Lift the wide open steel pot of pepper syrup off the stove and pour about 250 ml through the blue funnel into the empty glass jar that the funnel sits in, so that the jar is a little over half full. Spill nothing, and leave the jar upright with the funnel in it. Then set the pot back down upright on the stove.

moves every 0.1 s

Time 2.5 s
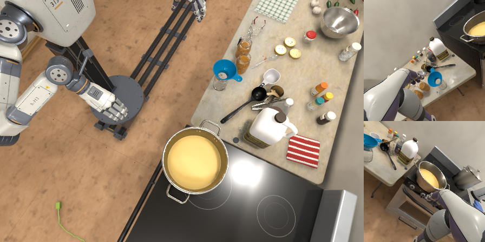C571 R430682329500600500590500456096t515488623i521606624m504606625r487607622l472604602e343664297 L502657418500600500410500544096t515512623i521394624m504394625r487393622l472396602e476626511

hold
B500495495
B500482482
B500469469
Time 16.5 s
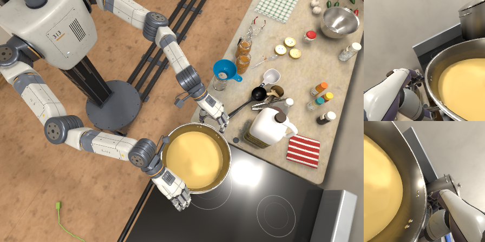C571 R491698248499589454586478455080t515502626i521599625m503596626r488591622l473592608e392675303 L527698315507594467414523546073t514492626i521399625m504409625r488412622l473411609e468674417

R484485510 L483484510
R485490510 L484490509
R488493508 L488494507
R492495506 L492496505
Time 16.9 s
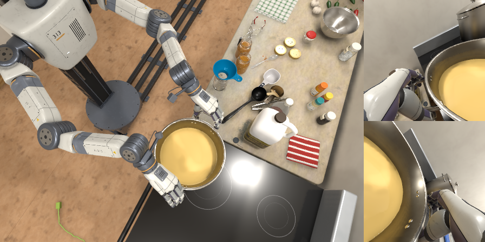C571 R485694251499589454586478455080t515502626i521599625m503595626r488591622l473592608e385677299 L521695318507594467414523546073t514492626i521399625m504409625r488412622l473411609e471676423

L495497503
hold
Rt501537499i499468501m501482498 L498496502
hold
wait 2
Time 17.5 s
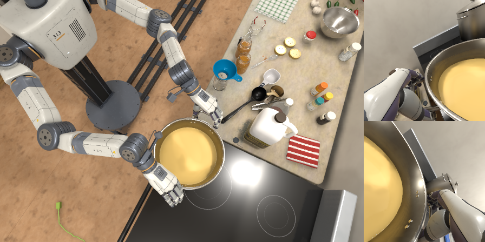C571 R485694251499589455586478455080t515502626i521599625m504595626r488591622l473592608e385677298 L521695319507594467414523546073t514492626i521399625m504409625r488412622l473411609e471676424

R498494503 L497494502
R497493504 L496493503
hold
hold
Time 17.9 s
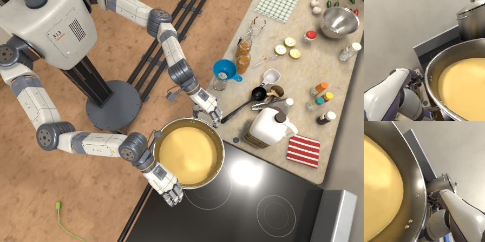C571 R484694252499589455586478455080t515502626i521599625m504595626r488591622l473592608e385677298 L520694319507594467414523546073t514492626i521399625m503409625r488412622l473411609e472676424

hold
L498496501
hold
B499505502
B498514505
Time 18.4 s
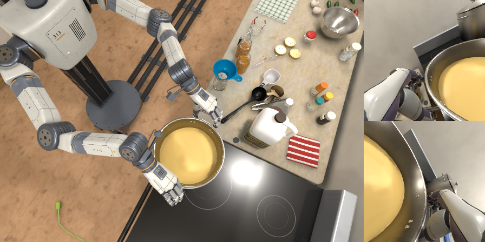C571 R485694252499589455586478455080t515502626i521599625m504595626r488591622l473592608e385677299 L521695319507594467414523546073t514492626i521399625m503409625r488412622l473411609e472676425

B498525508
Lt503466496i499535500 B497536511
B496545515
Rt502536499i499467500 B496552517
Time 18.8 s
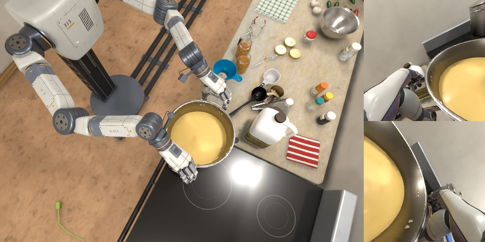C571 R500694273501589455588478458080t515502626i521599625m504595626r488591622l473592608e396677313 L533695342509594467412523542072t515492625i521400625m504410625r488412622l473411609e478676442

B496558519
B497562520
B498566522
B499567522
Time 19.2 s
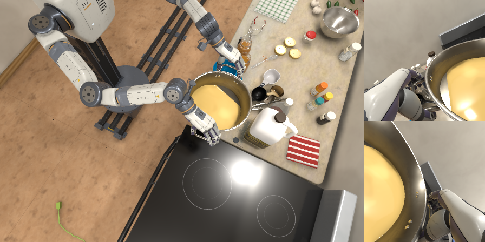C571 R522694307504589455591478464080t515502626i522598625m504595626r488591622l473592608e415677340 L551694378511594468410523536072t515492625i521400625m504410625r488412622l473411609e490676473

B500566522
B501563521
B502557519
B502551516
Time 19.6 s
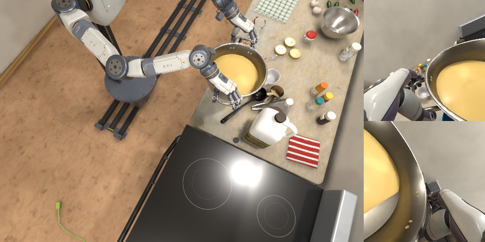C571 R544693342506589455593478470080t515502626i522598625m504595626r488591622l473592608e436677368 L568695414512594468408523531072t514492625i521400625m503410625r488412622l473411609e501676506

B502543514
B503535512
B503525508
B501514504
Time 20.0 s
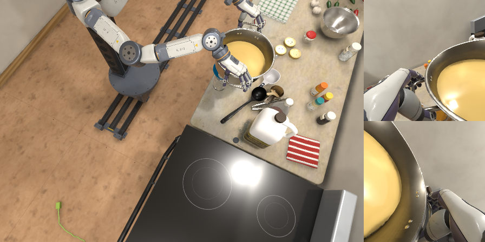C571 R555694360508589455594478473080t515502626i522598625m504595626r488591622l473592608e447677384 L577695433513594468407523528072t515492625i521400625m503410625r488412622l473411609e508676525

hold
hold
hold
L497496501500500499500
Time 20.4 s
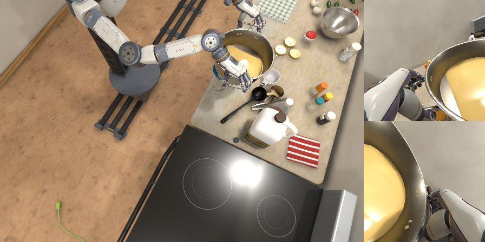C571 R554694358508589456594478472080t515502626i522598625m504595626r488591622l473592608e447677385 L576694431514594469407523528072t515492625i521400625m503410625r488412622l473411609e508676525

R500495505
L499496503
hold
Rt503535499i498467500
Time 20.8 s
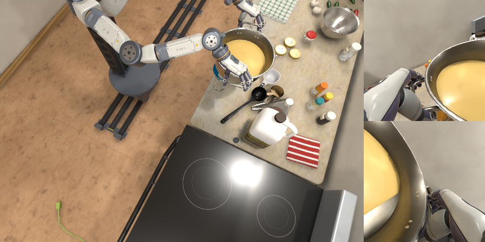C571 R554694359508589455594478473080t515502626i522598625m504595626r488591622l473592608e448677385 L577695432514594469407523528072t515492625i521400625m503410625r488412622l473411609e508676526

hold
Lt502466497i499535500
R499495502 L499496502
R500494502499500498500 L499496501499500498500
